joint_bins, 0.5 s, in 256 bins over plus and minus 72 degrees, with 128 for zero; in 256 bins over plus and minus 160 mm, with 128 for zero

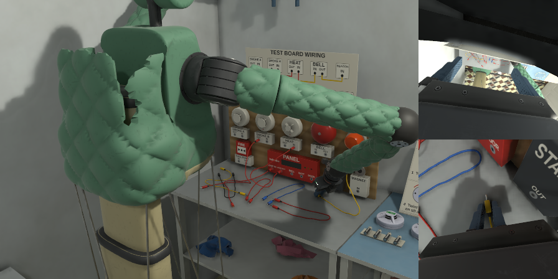R joints 66 52 -110 96 81 -21 -20, 725 -237 16, 26 51 -82, 89 -45 0, 18. L joints 126 18 -108 68 123 -97 47, 883 34 812, 0 0 -100, 0 -100 0, 110. Torso joints 922. Camera -861 -1030 921, 70 63 -34, 65 -76 -6

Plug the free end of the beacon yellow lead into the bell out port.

130 130 129 132 125 126 132 1 128 128 128 128 128 128 128 255 128
